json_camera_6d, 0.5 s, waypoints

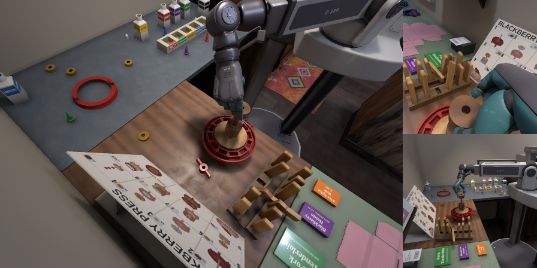R 112 -71 558, 32 55 77, -15 83 -53, 23, tips 13 15 122, 15 73 123, 7 33 70, -8 29 64, -17 31 57. Base. Camera 641, 10 -52 -85
{"arm": {"position": [0.112, -0.071, 0.558], "rotation": [0.935, -0.057, -0.351, -0.149, 0.832, -0.534], "gripper": 0.023, "thumb": [0.013, 0.015, 0.122], "index": [0.015, 0.073, 0.123], "middle": [0.007, 0.033, 0.070], "ring": [-0.008, 0.029, 0.064], "little": [-0.017, 0.031, 0.057]}, "base": [0.000, 0.000, 0.000]}

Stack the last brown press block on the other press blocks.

{"arm": {"position": [0.111, -0.065, 0.564], "rotation": [0.928, -0.066, -0.366, -0.144, 0.844, -0.517], "gripper": 0.007, "thumb": [0.016, 0.038, 0.117], "index": [0.017, 0.051, 0.119], "middle": [0.007, 0.032, 0.071], "ring": [-0.008, 0.029, 0.063], "little": [-0.017, 0.031, 0.057]}, "base": [0.000, 0.000, 0.000]}
